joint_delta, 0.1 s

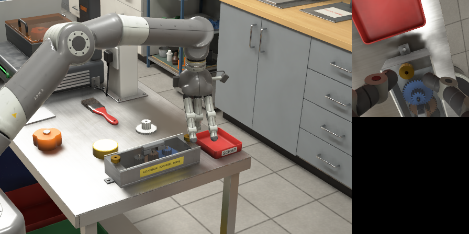R joints -17 51 -24 54 -9 94 84, 766 76 124, 0 1 -100, -41 -91 -1, 33, tips 0 -30 176, 30 125 157, 0 27 178, -30 125 157. Torso joints 742. Camera -233 -1142 919, 55 71 -44, 80 -60 2

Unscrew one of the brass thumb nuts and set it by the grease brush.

R466504451530550475719499t500500500i500500500m500500500r500500500
